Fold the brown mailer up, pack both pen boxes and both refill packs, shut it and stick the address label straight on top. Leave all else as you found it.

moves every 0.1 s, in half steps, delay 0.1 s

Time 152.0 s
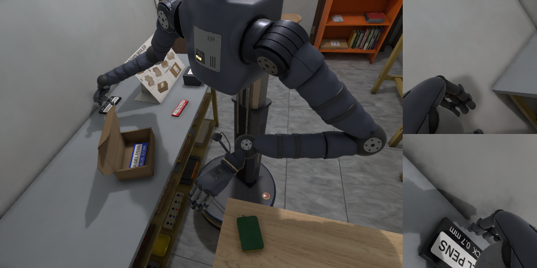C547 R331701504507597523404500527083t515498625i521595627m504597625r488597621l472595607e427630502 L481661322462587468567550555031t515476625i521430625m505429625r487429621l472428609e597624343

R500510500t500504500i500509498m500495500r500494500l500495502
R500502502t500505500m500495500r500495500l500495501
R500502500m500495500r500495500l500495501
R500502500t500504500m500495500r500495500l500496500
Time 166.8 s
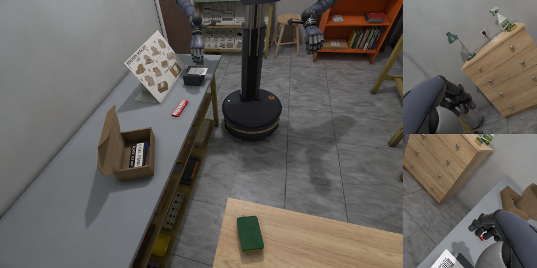C547 R481667550500599489499489401083t515497624i521596625m504596626r488597621l472597606e451599651 L630661530498587450504550587031t515476625i521430625m505429625r487429621l472428609e692624630

hold
hold
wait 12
B500500497
B500500492
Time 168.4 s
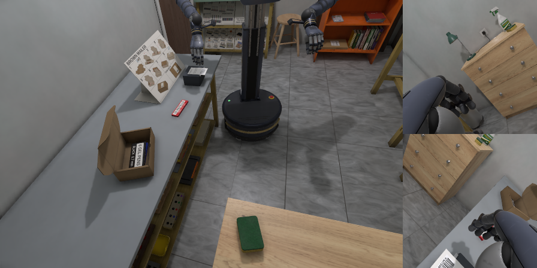C547 R481667551500599489499489401083t515497624i521596625m504596626r488597621l472597606e451599651 L630661530498587450504550587031t515476625i521430625m505429625r487429621l472428609e692624629

B500500487
B500500487
B500500489
B500500494
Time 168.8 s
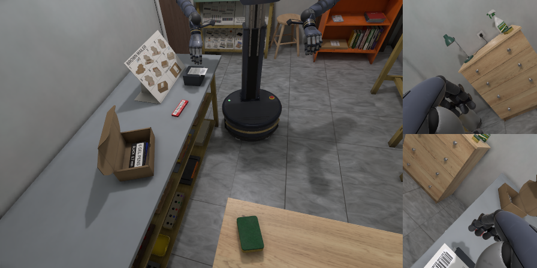C547 R478667554500599489495489401083t515497624i521596625m504596626r488597621l472597606e452599655 L627661528496587450507550586031t515476625i521430625m505429625r487429621l472428609e692624625

hold
hold
hold
hold
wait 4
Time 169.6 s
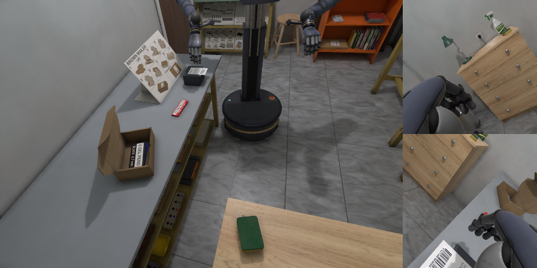C547 R478667554499599489495489401083t515497624i521596625m504596626r488597621l472597606e452599656 L626661528496587450508550586031t515476625i521430625m505429625r487429621l472428609e692624625

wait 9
B501500500
B508500500
B520500500
B534500502
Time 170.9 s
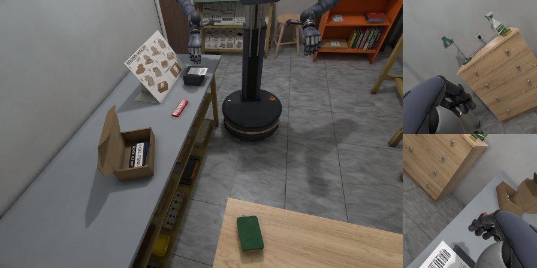C547 R477667552499599489494489401083t515497624i521596625m504596626r488597621l472597606e452599653 L625661524495586450508550586031t515476625i521430625m505429625r487429621l472428609e691624620

B546500505
B554501505
B559501504
B562501502
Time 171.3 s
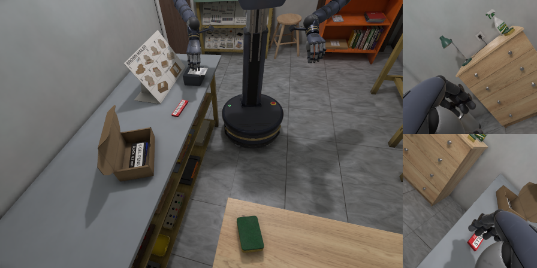C547 R476667528499599490495489401083t515497624i521596625m504596626r488597621l472597606e450599630 L624661501496587450507550586031t515476625i521430625m505429625r487429621l472428609e690624599

B561501500
B556501500
B548500499
B538500499
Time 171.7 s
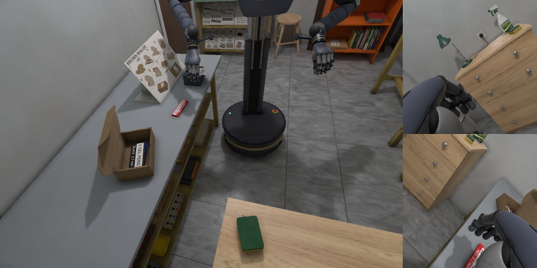C547 R475668503500599490495490401083t515497624i521596625m504596626r488597621l472597606e449599605 L623661476496587451507550587031t515476625i521430625m505429625r487429621l472428609e689624574

B526500500
B512500500
B498500496
B485501488
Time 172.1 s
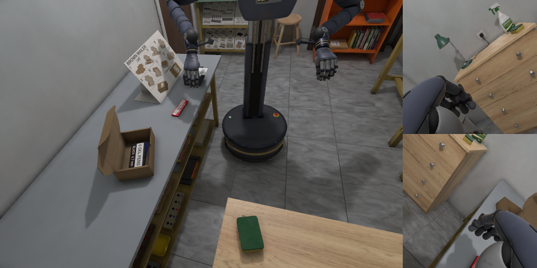C547 R475668496500599490495490401083t515497624i521596625m504596626r488597621l472597606e448599598 L623661470496587451507550587031t515476625i521430625m505429625r487429621l472428609e689624568

B473501478
B462502471
B452502465
R500498506 L500498504 B444502460
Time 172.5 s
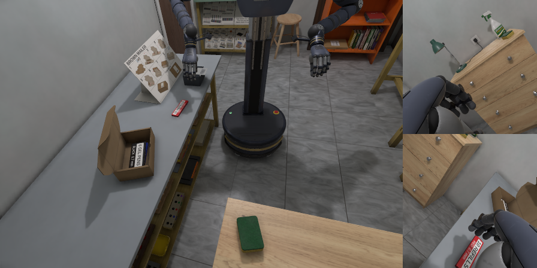C547 R470668520499599490487490401083t515497624i521596625m504596626r488597621l472597606e453599624 L616661482492587451515550586031t515476625i521430625m505429625r487429621l472428609e689624574

L500498504 B439503457
B437503453
B436503454
B437503456
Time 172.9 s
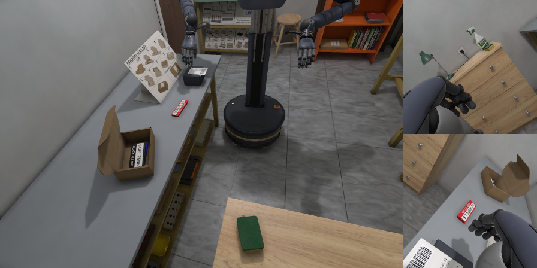C547 R468667563497599490473489404083t515497624i521596625m504596626r488597621l472597606e464599667 L606661504485587452526550583031t515476625i521430625m505429625r487429621l472428609e692624585

B441503459
B448502464
B456502470
B466501476
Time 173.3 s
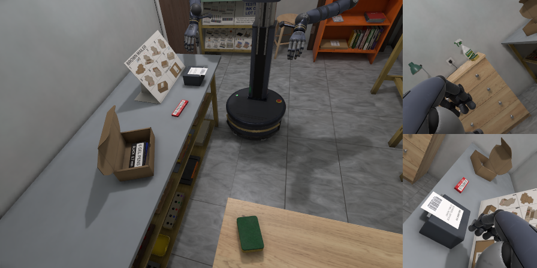C547 R470667598496599490462489408083t515497624i521596625m504596626r488597621l472597606e479599702 L601661524480586454536550579031t515476625i521430625m505429625r487429621l472428609e695625594

B478501485
L500502494 B490501494
R498502492
hold
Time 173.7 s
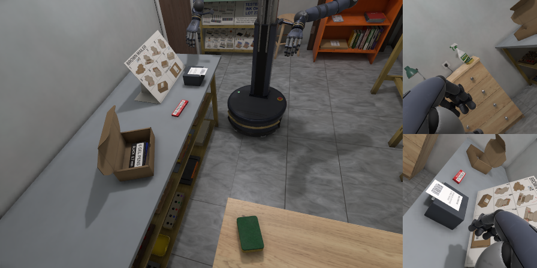C547 R472667606496599490460489409083t515497624i521596625m504596626r488597621l472597606e483599710 L601661529479587455538550578031t515476625i521430625m505429625r487429621l472428609e696624597

hold
hold
hold
hold
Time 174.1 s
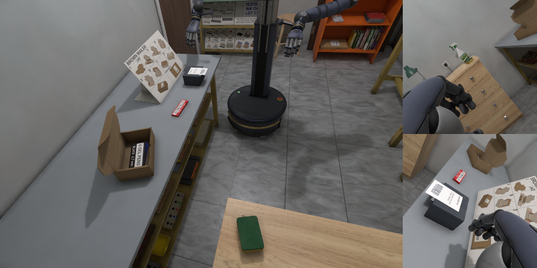C547 R471667606496599490460489409083t515497624i521596625m504596626r488597621l472597606e483599710 L600661528479587455538550578031t515476625i521430625m505429625r487429621l472428609e696624596

hold
R469492533502516498500t500502500i500498500m500498500r500497500l500498501e541506527 B500500500
R439486571504532496500t500505500i500495500m500496500r500495500l500496502e579512546
R428482589506538496500m500496500r500494500e591520544
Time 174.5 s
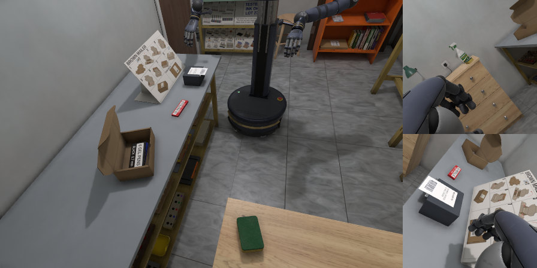C547 R467666611496600492452491413081t515499625i521595625m504595626r488595621l472596607e486599713 L600661528479587455538550578031t515476625i521430625m505429625r487429621l472428609e696624596

R428482587506538496500t500504500i500496500m500496500l500497501e587530530
R428484581506538496500t500503500i500499500m500499500e578540513
R424484579506538496500t500511500i500495500m500497499e566552497
R421484573506538496500t500504500i500498500m500499499e548564481
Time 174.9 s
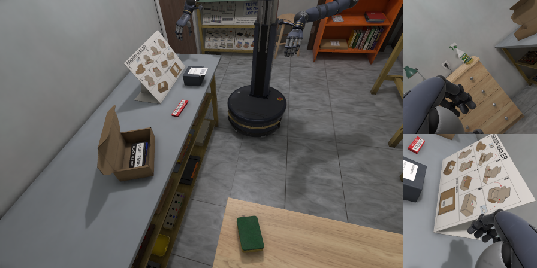C547 R451662630498600497429496429072t515504625i521590625m504591626r488590621l472592608e505605719 L600661528478587455538550578031t515476625i521430625m505429625r487429621l472428609e696624596

R415486566504538498500t500511500i500493500m500496500e527574462
R409488554504538498500t500495500i500502500m500500501l500499500e501576450
R403488542502538498500e471552453
R397488530502536500500m500501500l501499501e447522461
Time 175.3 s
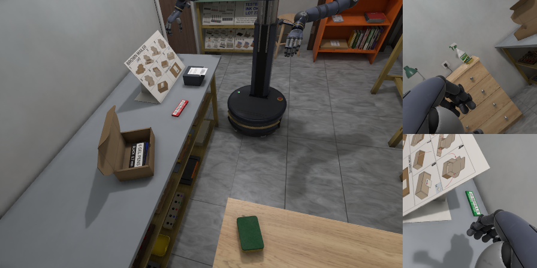C547 R430659644501600499410500455066t515507625i521588626m504589626r488590621l472591608e509622710 L600661529478587455538550578031t515476625i521430625m505429625r487429621l472428609e696624596

R396490524502534502500l501499501
R396490522502534502500
R396488520502534502500l500501500
R396488518502534502500
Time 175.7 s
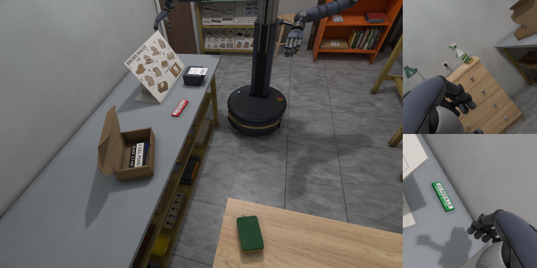C547 R408657650501600499402501480070t515505625i521589625m504589625r488590621l473590609e495623702 L600661528478587455538550578031t515476625i521430625m505429625r487429621l472428609e696624596

R396490518502534502500
R396488518502534502500e425476459
R402488518502532502500e429470461
R438492511502520502500
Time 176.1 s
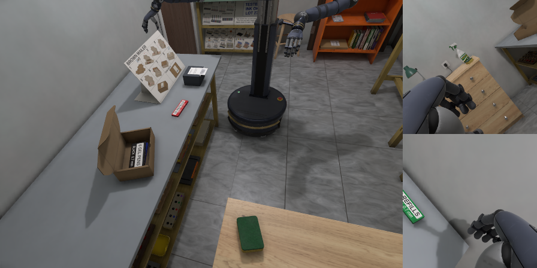C547 R386655654501600500400501505070t515505625i521589625m504589625r488590621l473592608e479619693 L600661528478587455538550578031t515476625i521430625m505429625r487429621l472428609e696624596

R478494504500508504500
hold
hold
hold
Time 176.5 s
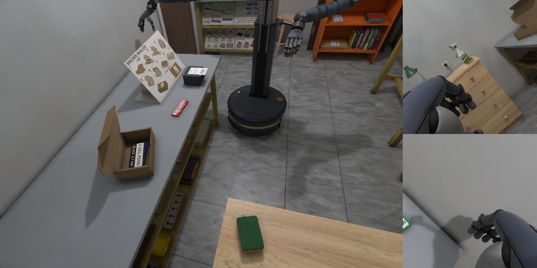C547 R383655655500600499400500508070t515505625i521589625m504589625r488590621l473592608e478618692 L600661528478587455538550578031t515476625i521430625m505429625r487429621l472428609e696624596

hold
R496502498
R496502496
hold
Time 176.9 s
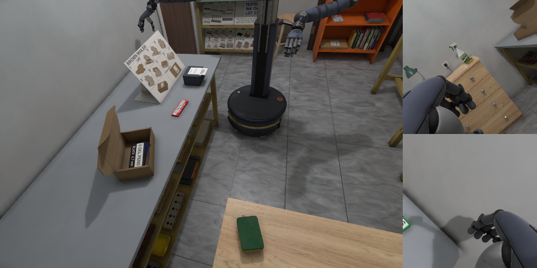C547 R382655654500600499400500508070t515505625i521589625m504589625r488590621l473592608e477618692 L600661528479587455538550578031t515476625i521430625m505429625r487429621l472428609e696624596

hold
hold
R500502500 L500502500
R500510500e498510500 L500512500e500512500
R502524500e498524502 L500524500e500526500
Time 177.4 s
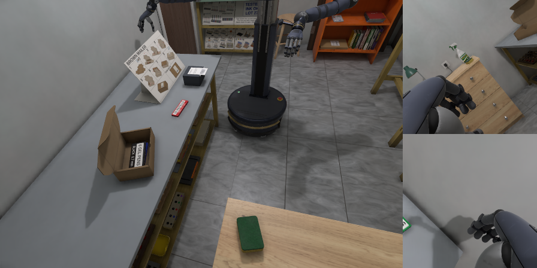C547 R382656654500600499400500508070t515505625i521589625m504589625r488590621l473592608e477619691 L600662528479587455538550578031t515476625i521430625m505429625r487429621l472428609e696625596

R502536500e500536500 L500536500e500538500
R500544500e500542498 L500544500e500542502
R500552500e500544498 L500552500e498544504
R500550500e500542498 L500550500e498544504
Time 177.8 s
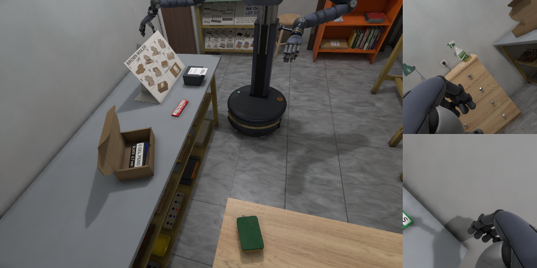C547 R383666654500600500400500508070t515505625i521589625m504589625r488590621l473592608e477628691 L600672528478587455538550578031t515476625i521430625m505429625r487429621l472428609e696634597

R500542500e500540498 L500544500e500542502
R500536500e498540500 L502538500e502538500
R500538500e498540500 L502538500e502540498
R500542500e500542500 L500542500e500542500
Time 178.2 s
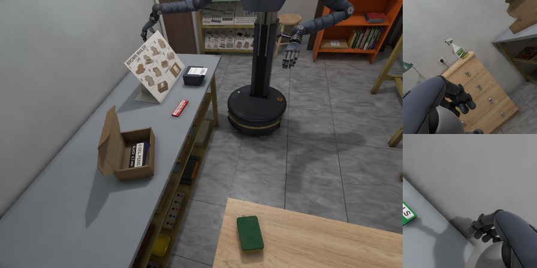C547 R383674654500600500400500508070t515505625i521589625m504589625r488590621l473592608e477634691 L600680528478587455538550578031t515476625i521430625m505429625r487429621l472428609e696641597

R500540500e500540500 L500540500e500542500
R500542500e500542500 L500540500e500542500
R500540500e500542500 L500540500e500542498
R502540500e500542500 L500540500e500542498
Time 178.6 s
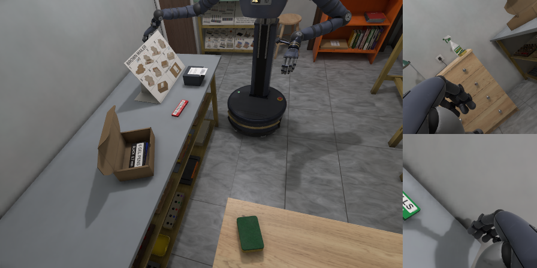C547 R382683654500600500400500508070t515505625i521589625m504589625r488590621l473592608e477643691 L600689528479587455538550578031t515476625i521430625m505429625r487429621l472428609e696650597

R500538500e500540500 L500540500e500540498
R500540500e500540498 L500540500e500540500
R500538500e498538500 L500538500e500538500
R500530500e498536502 L500530500e502536496
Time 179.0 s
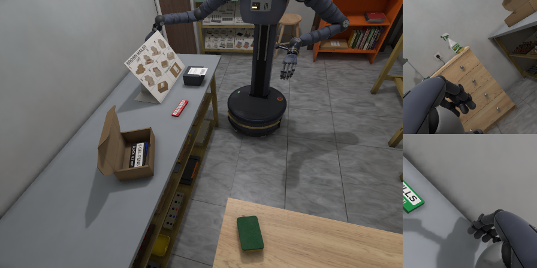C547 R383692654500600499400500508070t515505625i521589625m504589625r488590621l473592608e477652691 L600698528478587455538550578031t515476625i521430625m505429625r487429621l472428609e696659597

R500516500e496526502 L500518500e504526494
Re498512500
hold
hold
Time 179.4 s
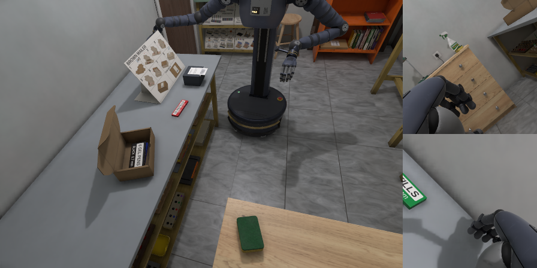C547 R382695654500600500400500508070t515505625i521589625m504589625r488590621l473592608e477658692 L600701528478587455538550578031t515476625i521430625m505429625r487429621l472428609e696665596

hold
hold
R483508472
R463512441500502498500
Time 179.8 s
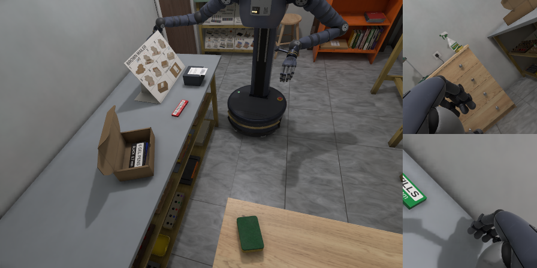C547 R381696652500600499400500508070t515505625i521589625m504589625r488590621l473592608e475658690 L600701529478587455538550578031t515476625i521430625m505429625r487429621l472428609e696664596

R455512429
R455512429502504500500
R457510431
R459508433500502502500
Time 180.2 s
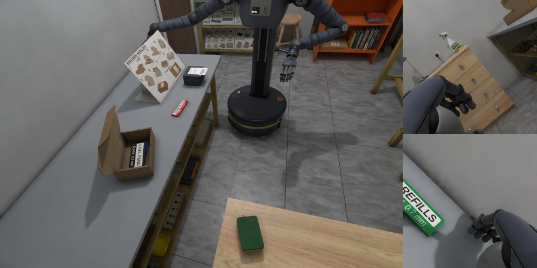C547 R373698638501600501401501510070t515505625i521589625m504589625r488590621l473592608e467655680 L600701528479587455538550578031t515476625i521430625m505429625r487429621l472428609e696664596

R467506437
R473502441
R481502448
R487502454
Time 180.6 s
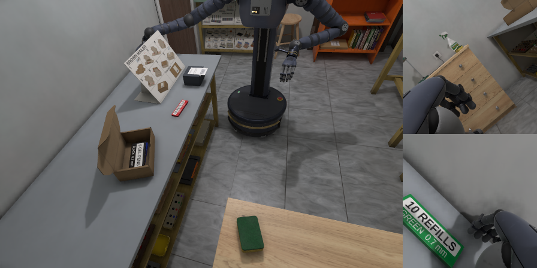C547 R366699625501600500401501511070t515505625i521589625m504589625r488590621l473592608e460652665 L600701528479587455538550578031t515476625i521430625m505429625r487429621l472428609e696664596

R493500472
hold
hold
hold
